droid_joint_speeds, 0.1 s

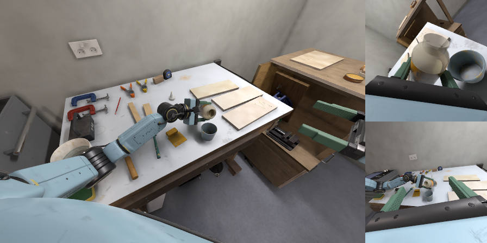R joints 8 27 19 126 -85 71 -38, 410 -219 305, 51 86 -7, 86 -51 4, 110. L joints 29 21 -35 92 -126 37 -82, 578 44 114, 64 -68 -34, -56 -11 -82, 64. Torso joints 375. Camera 98 23 527, 66 20 -72, 29 -96 0

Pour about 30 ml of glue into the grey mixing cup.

[0.00, 0.00, 0.00, 0.00, 0.00, 0.00, 0.00, 0.00, 0.07, 0.08, -0.12, -0.05, 0.09, -0.11, -0.31, 0.51, 0.000]
